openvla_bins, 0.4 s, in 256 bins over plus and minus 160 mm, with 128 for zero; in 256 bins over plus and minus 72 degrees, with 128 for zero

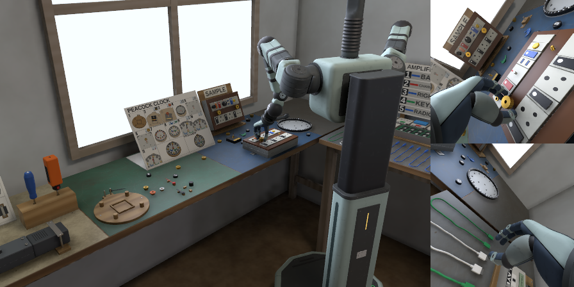R 776 -150 2017, 2 91 41, -51 -34 79, 25, tips 13 21 104, 20 58 106, 5 58 105, -8 34 56. L 231 -26 1879, 3 92 39, 59 30 -75, 32, tips 13 -17 104, 20 -62 106, 6 -62 105, -8 -33 55. Base. Camera 800, -2 -92 -40

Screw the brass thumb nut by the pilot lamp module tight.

128 128 128 128 128 128 80 128 128 128 128 128 128 128 128 128 128 128 128 128 128 129 126 57 98 103 128 128 128 128 128 128 128 128 128 128 128 128 128 128 128
